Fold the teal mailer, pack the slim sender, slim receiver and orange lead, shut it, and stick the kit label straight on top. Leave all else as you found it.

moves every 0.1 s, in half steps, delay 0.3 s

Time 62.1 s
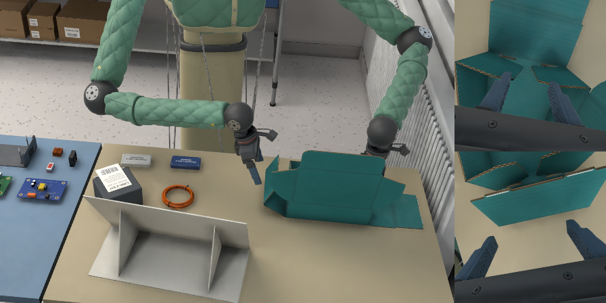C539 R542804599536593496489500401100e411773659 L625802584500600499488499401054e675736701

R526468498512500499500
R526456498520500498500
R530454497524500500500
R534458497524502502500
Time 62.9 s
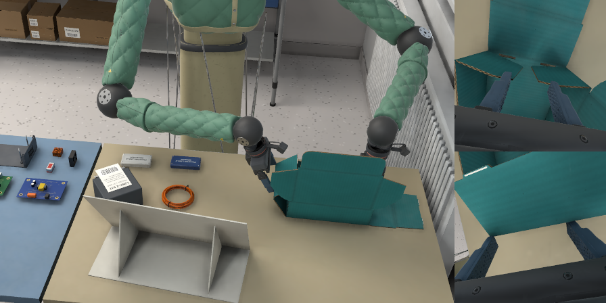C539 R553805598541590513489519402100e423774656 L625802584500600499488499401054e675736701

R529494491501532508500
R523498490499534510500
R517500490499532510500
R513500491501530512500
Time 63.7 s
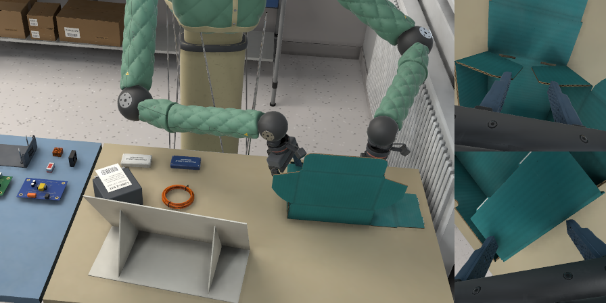C539 R567802594534594503448522418101e440774654 L626802584500600498488498401054e675736701

R500524496491508535500
R498534496489504537500e550468473
R494544497487500537500
R489550495484496540500
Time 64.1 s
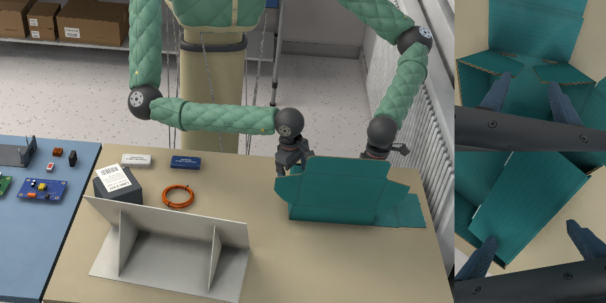C539 R569802593515599499433509426101e449770649 L625802584500600498488498401054e675736701

R484554496480490540500
R480558496477486536500
R498500498500500498500
R496502500501504494500
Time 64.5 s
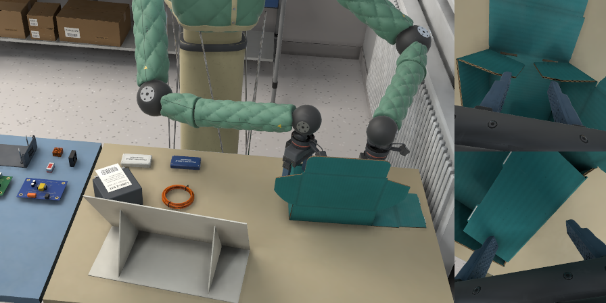C539 R569801593493600497435493424100e458762643 L625802584500600499488499401054e674736700

R494500501
hold
hold
hold
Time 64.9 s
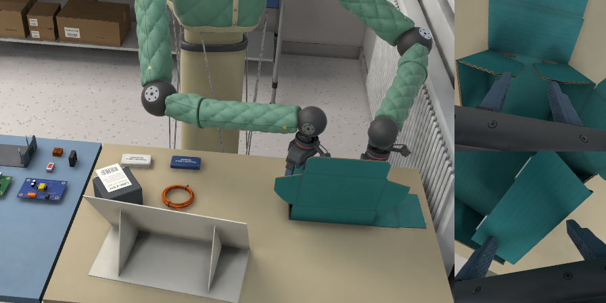C539 R570800592490600500437494422100e460762643 L626802583500600499489499401053e675736700

hold
hold
R492506505500508498500 L498488502
R490510505501518490500 L500480502
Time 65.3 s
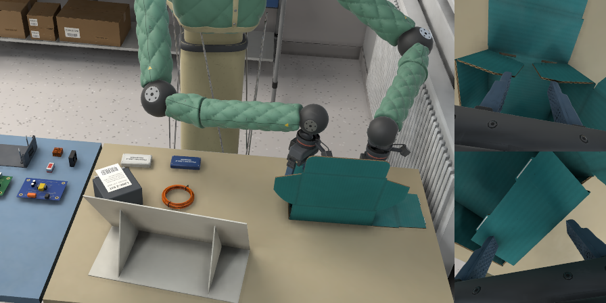C539 R570800592488599496438489423100e460761642 L626802584500600499488499401054e675736701

R490512505502514482500 L507482505500496500500
R492514503504504476500 L511490509502492500540
R496514502501500472500 L507496507502494500540
R496512500497498472500 L500498504500498500536
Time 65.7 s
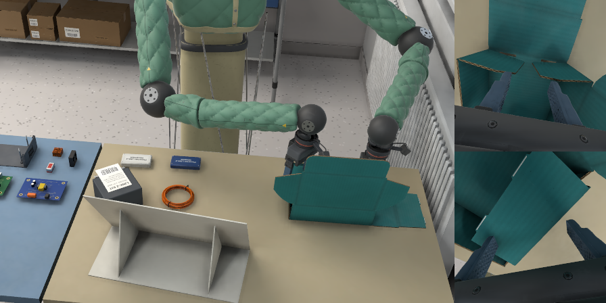C539 R569800592492600497432493427101e458763644 L626801583500600499488499401054e675735701

R498510500 L498504502
R498506500498498496500 L498510502
R500506500496494498500 L500514500
R502504498496490496500 L500510500
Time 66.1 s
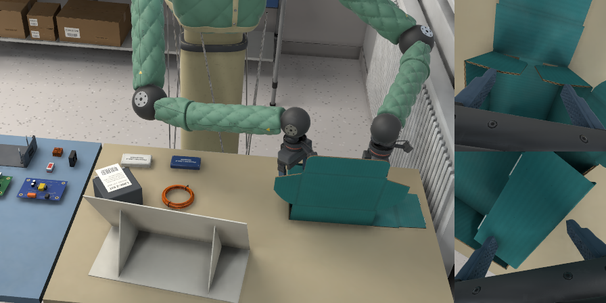C539 R569802593514599500431509429101e450770650 L628800585500600500492500400099e676735702

R502500496495490494500 L498510502
R499498494497492492500 L496512502500500500492
L498514502
R500498500 L498518502502500500484
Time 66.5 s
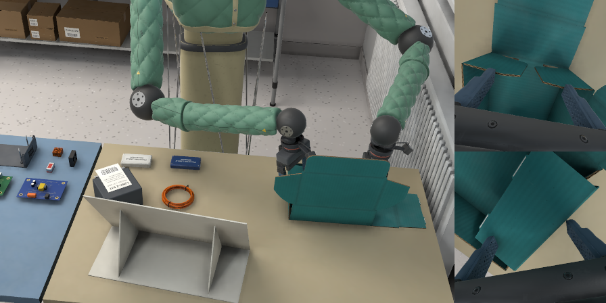C539 R570802592518598499434511426101e449771650 L628802585500600499492499400098e676735702

L498518502
L498518504500500500494
L498520504
L498518504
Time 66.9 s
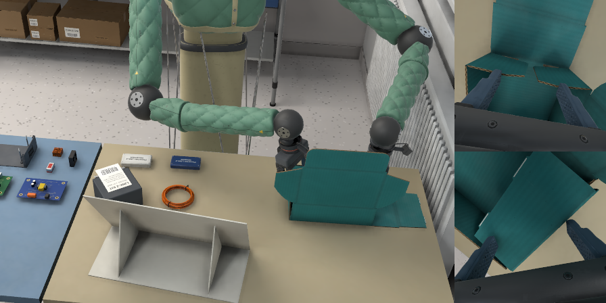C539 R570802591521598499436513424101e448771650 L628803584500600499492499400081e675736702

hold
hold
R500500500500500502500
R500504500499498506500
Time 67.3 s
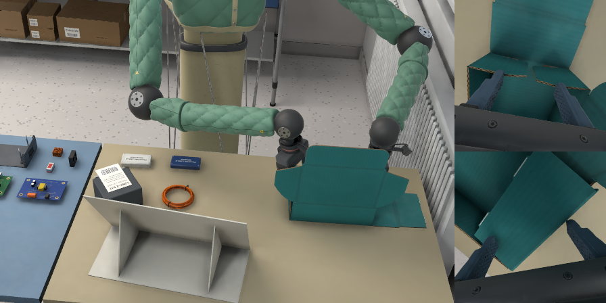C539 R570802591521598499436513424101e449771650 L628803584500600499492499400074e675736702

R502508498499498510500
R502508498499500514500
R502506498497500516500
R500506498496502516500
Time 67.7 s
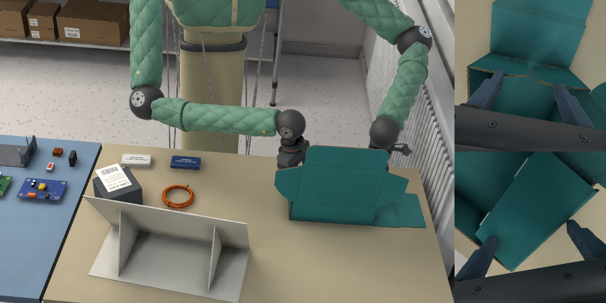C539 R570803591518598498437510423101e450770650 L628803584500600499492499400074e675736702

R500508500496502516500
R496508500496500516500e525478486
R496508500496500516500
R494508501494498519500 L498518504
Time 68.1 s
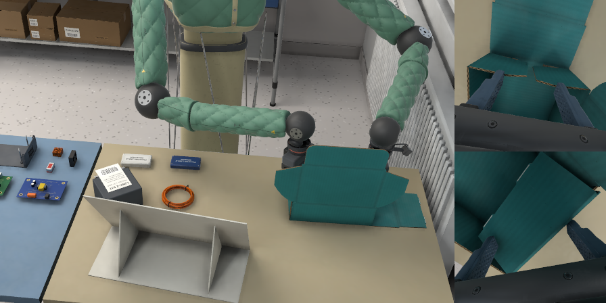C539 R571805591505600496435501424101e454767647 L628803584500600499492499400074e675736702

R492508503492494523500
R490506501490490525500
R490502501490486523500
R490496501492486517500
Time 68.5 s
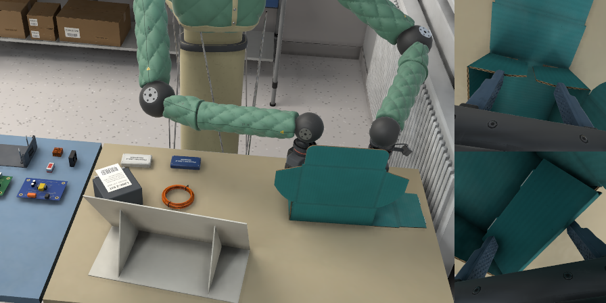C539 R570808590491599492437489424101e458764645 L628803584500600499492499400074e675736702

hold
hold
R494494499493492515500
R492490497486484525500
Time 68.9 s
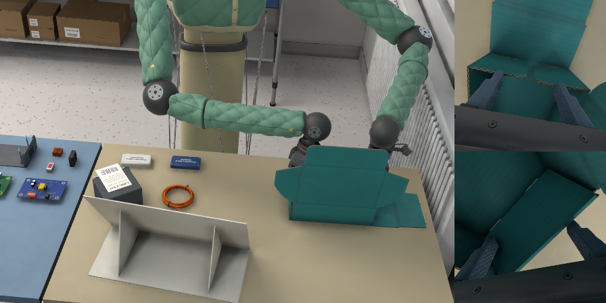C539 R569808590478596485446475420101e461760642 L628803584500600499492499400074e675736702

R500482496482480526500
R506480497482476520500
R510482495487470511500
R512492495496466504500
